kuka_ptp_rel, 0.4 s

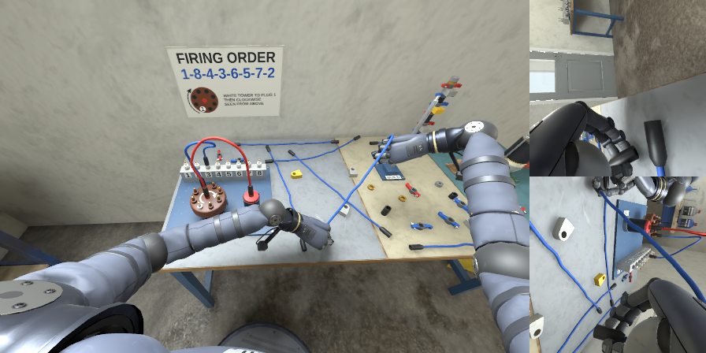R joints 57 25 -19 52 81 -88 -141, 710 -228 194, 70 34 -63, -55 82 -16, 10, tips 16 32 124, 24 57 125, 6 56 126, -10 42 56, -22 42 51. L joints 31 22 -60 98 60 -45 -85, 464 -80 26, 59 -34 -73, 51 86 0, 11, tips 15 -33 124, 24 -58 126, 6 -59 125, -10 -43 56, -22 -41 51. Torso joints 708. Base. Camera 127 19 638, 65 16 -74, 24 -97 0

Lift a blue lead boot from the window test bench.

R: GRIP(0.0)
L: GRIP(17.7)
L: SET_thumb({thumb_x -1.5, thumb_y 22.4, thumb_z 6.0})
L: SET_index({index_x 1.7, index_y -13.8, index_z 4.1})
L: SET_middle({middle_x 0.1, middle_y -10.9, middle_z 3.1})
